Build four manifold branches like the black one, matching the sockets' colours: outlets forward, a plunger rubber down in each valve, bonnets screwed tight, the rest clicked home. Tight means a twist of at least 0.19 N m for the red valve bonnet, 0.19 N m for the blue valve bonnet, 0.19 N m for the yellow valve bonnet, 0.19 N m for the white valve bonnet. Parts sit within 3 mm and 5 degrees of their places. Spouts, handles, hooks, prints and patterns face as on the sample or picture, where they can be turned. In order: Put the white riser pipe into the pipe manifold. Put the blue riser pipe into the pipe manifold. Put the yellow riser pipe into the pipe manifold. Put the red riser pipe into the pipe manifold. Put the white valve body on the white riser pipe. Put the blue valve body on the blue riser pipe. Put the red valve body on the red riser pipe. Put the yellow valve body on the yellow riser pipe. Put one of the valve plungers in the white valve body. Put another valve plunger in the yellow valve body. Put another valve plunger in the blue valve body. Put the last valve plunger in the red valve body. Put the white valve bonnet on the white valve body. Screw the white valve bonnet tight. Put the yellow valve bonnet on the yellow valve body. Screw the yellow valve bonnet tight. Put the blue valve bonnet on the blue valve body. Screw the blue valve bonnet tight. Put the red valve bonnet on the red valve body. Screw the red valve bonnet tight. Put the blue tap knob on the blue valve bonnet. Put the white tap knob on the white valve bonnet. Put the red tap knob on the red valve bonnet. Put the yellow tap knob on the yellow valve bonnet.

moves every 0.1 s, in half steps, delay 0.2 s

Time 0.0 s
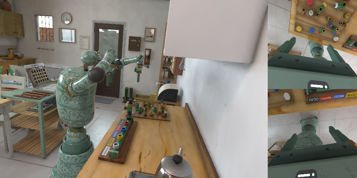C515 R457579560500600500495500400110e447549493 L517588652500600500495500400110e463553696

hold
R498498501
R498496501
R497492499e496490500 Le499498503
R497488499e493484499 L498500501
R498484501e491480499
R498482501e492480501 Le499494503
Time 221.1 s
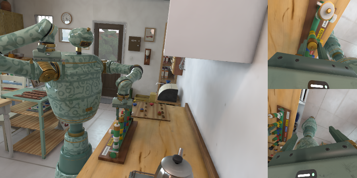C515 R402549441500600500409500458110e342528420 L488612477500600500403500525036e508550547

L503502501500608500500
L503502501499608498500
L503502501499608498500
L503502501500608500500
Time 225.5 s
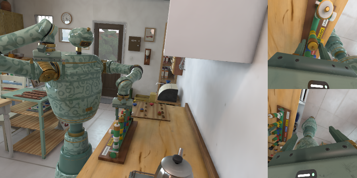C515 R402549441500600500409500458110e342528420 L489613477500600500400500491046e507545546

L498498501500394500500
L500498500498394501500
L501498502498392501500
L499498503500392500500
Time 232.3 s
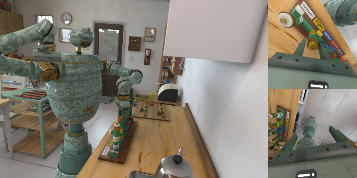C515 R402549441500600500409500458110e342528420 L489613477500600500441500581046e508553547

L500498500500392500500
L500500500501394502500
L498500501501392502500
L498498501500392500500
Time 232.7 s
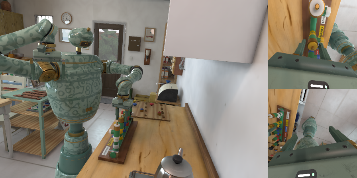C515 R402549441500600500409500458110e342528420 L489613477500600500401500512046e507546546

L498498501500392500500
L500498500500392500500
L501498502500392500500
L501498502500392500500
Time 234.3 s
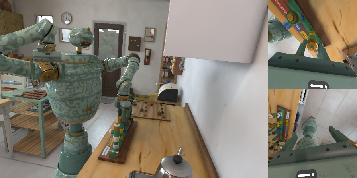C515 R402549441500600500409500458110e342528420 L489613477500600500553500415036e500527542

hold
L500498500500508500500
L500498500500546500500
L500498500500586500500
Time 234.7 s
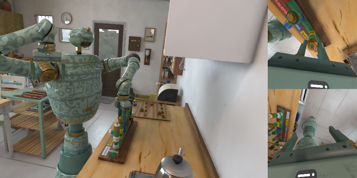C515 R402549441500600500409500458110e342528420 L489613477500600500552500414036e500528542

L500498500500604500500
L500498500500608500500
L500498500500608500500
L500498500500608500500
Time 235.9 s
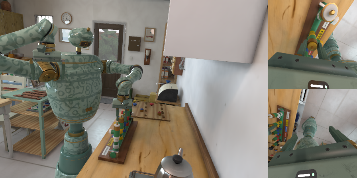C515 R402549441500600500409500458110e342528420 L488613477500600500402500519036e507550546

L503500503500608500500
L503500503500608500500
L503500503500608500500
L504500500500608500500
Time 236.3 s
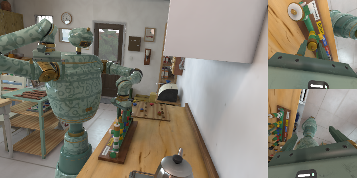C515 R402549441500600500409500458110e342528420 L488613477500600500447500585036e507557547

L504500500500606500500
L504500500500606500500
L504500500500608500500
L504500500500608500500
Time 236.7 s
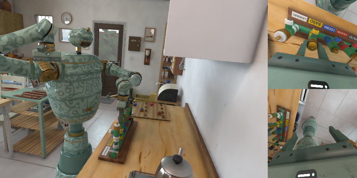C515 R402549441500600500409500458110e342528420 L488613477500600500526500596036e506563547

L504500500499608498500
L504500500499608498500
L504500498499608498500
L504500498499608498500e485534495
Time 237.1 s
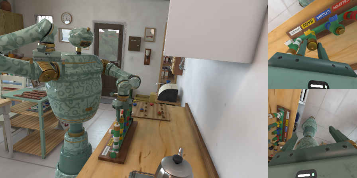C515 R402549441500600500409500458110e342528420 L488613478500600500589500546036e505569547

L504500498499608498500
L504500498499602498500
L504500498499564498500
hold
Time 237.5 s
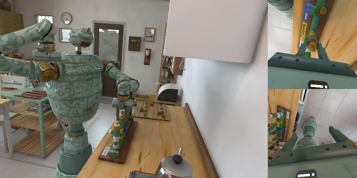C515 R402549441500600500409500458110e342528420 L488613478500600500594500466036e502575546

hold
hold
L502500499499500498510
hold
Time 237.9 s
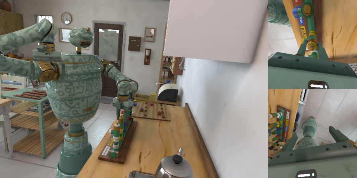C515 R402549441500600500409500458110e342528420 L488613477500600500586500449036e502576546

hold
hold
L498498501500474500500
L498498501500430500500
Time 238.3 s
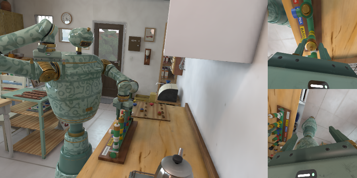C515 R402549441500600500409500458110e342528420 L489614477501600500586500449046e502576546

L500500500500402500500
L500500500500394500500e510478503
L498498501500392500500
L498498501498392501500
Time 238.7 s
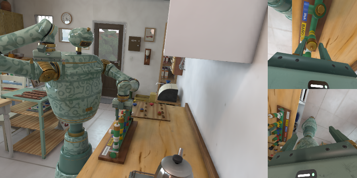C515 R402549441500600500409500458110e342528420 L489614477501600501600499502046e504571546

L501498502498392501500
L499498503500392500500
L498498501500392500500
L500498500500392500500
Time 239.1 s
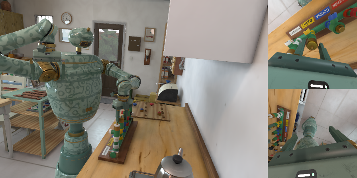C515 R402549441500600500409500458110e342528420 L489613477500600500566500575046e506564547

L500498500500394500500
L500498500500392500500e502480499
L498500501501392502500
L498500501501392502500
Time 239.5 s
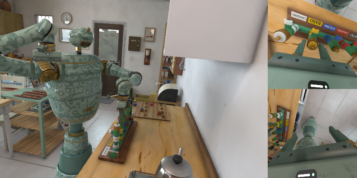C515 R402549441500600500409500458110e342528420 L489613477501600500489500599046e507558547

L500498500500392500500
L500498500500392500500
L499498503500392500500
L499498503500392500500
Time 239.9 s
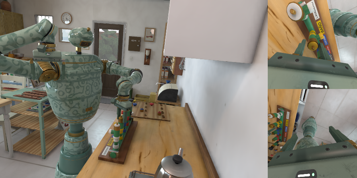C515 R402549441500600500409500458110e342528420 L489613477500600500419500559046e507552547

L498498501500392500500
L500500500500392500500
L500500500500394500500
L498498501500394500500
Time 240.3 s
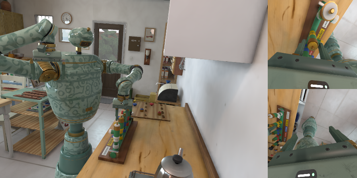C515 R402549441500600500409500458110e342528420 L489613477500600500402500480046e507545546

L498498501500392500500
L500498500500392500500
L501498502500392500500
L499498503500392500500
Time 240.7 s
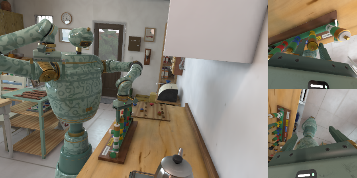C515 R402549441500600500409500458110e342528420 L489613477500600500448500415046e505538545

L498498501500392500500
L500498500500394500500
L500500500500418500500
L500500500500460500500
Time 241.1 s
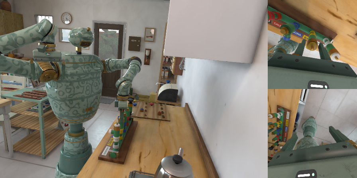C515 R402549441500600500409500458110e342528420 L489613477500600500527500404046e502530543

hold
hold
L499498503500502500494
hold
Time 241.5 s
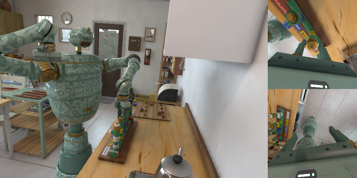C515 R402549441500600500409500458110e342528420 L489613477500600500553500415046e501529542

L500498500
L500500500500500500494
hold
L500500500500500500494
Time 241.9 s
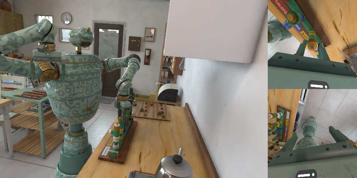C515 R402549441500600500409500458110e342528420 L489613477500600501552500415036e501529542

hold
hold
L500500500500524500500
L500500500500568500500
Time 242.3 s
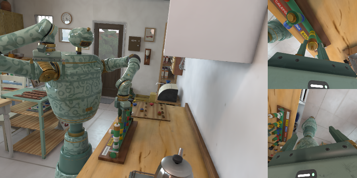C515 R402549441500600500409500458110e342528420 L489613477500600500552500415036e501529542

L500500500498598501500
L500500500498606501500
L500500500500608500500
L500500500500608500500
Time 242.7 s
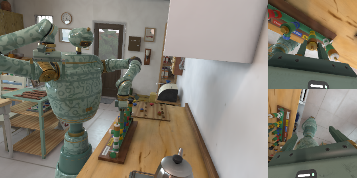C515 R402549441500600500409500458110e342528420 L489613477500600500490500400036e504535544

L500500500500608500500
L501500502500608500500
L501500502501608502500
L501500502500608500500
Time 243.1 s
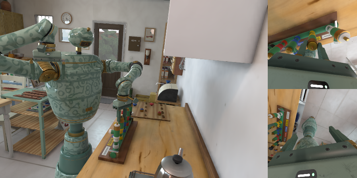C515 R402549441500600500409500458110e342528420 L489613477500600500420500440036e507543546

L501500502500608500500
L501500502500608500500
L501500502500608500500
L501500502500608500500
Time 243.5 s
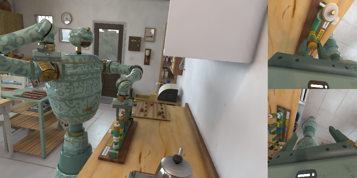C515 R402549441500600500409500458110e342528420 L488613477500600500402500518036e507550547

L503500503500608500500
L503500503500608500500
L503500503500608500500
L503500501500608500500
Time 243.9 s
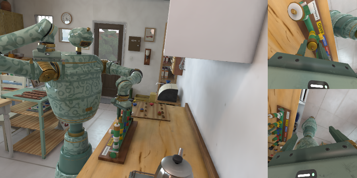C515 R402549441500600500409500458110e342528420 L488613477500600500447500585036e507557547

L504500500502608499500
L504500500500608500500
L504502500500608500500
L504502500499608498500
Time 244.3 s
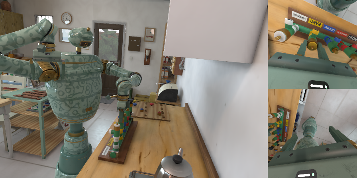C515 R402549441500600500409500458110e342528420 L488613477499600500526500596036e506563547

L504502500499608498500
L504502500499608498500
L504502498499584498500
L504502498499540498500
